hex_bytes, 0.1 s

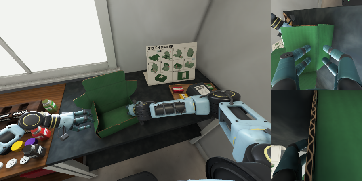R -21 574 387, -25 75 61, -91 4 -42, 3, tips 18 -8 128, 19 11 127, -19 10 129, -19 -9 129. L -245 513 259, 69 64 33, -58 77 -27, 29, tips 19 23 131, 19 -22 131, -19 -23 131, -19 23 131. Base. Head -15 47. Camera 612, 0 73 68, 100 0 0

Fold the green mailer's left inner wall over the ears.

800800800800800800FFF8008008008008008008008008008008008007F080083D7E0800805BBE800800800800800800800800800800800800800800800800800
